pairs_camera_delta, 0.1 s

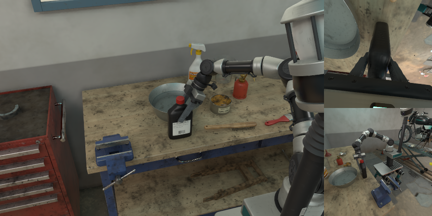R 82 35 1415, -47 77 43, 24 58 -78, 57. Camera 1906, -2 -80 -60

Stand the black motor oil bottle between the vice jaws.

position x=+0 y=+0 z=+0 rotation rx=+0.1 ry=+0.3 rz=-0.3 grip=-10
